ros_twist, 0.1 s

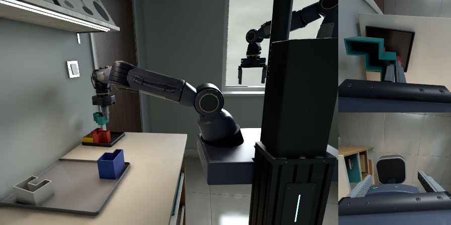R 368 -84 298, 0 0 -100, 0 -100 0, 110. L 341 701 132, -1 0 -100, -19 -98 1, 2. Base. Camera -675 338 431, 96 2 -27, 1 -100 -3

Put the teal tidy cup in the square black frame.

right_twist: {linear: {x: 0.000, y: 0.000, z: 0.000}, angular: {x: 0.00, y: 0.00, z: 0.00}}
right_gripper: {position: 0.110}
left_twist: {linear: {x: 0.048, y: -0.003, z: -0.067}, angular: {x: 0.00, y: 0.00, z: 0.00}}
left_gripper: {position: 0.000}
cmd_vel: {linear: {x: 0.000, y: 0.000}, angular: {z: 0.00}}
